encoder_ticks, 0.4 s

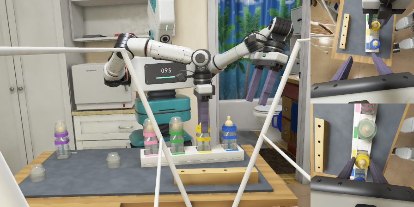R joints 117 -4 -117 67 -53 78 161, 491 43 989, 0 0 -100, -98 20 0, 51. L joints 118 30 -115 54 134 -90 111, 584 204 1095, 0 -34 -94, -100 1 0, 70. Torso joints 345. Base. Camera 1483 -352 1285, -96 21 -18, 22 97 -5
3378,2008,719,2810,1443,2930,3884,51,3393,2384,743,2657,3574,1026,3310,70,345,0,0,2048

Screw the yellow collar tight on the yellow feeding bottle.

3335,2029,791,2813,1363,2972,3374,63,3393,2384,743,2658,3574,1026,3311,70,345,0,0,2048
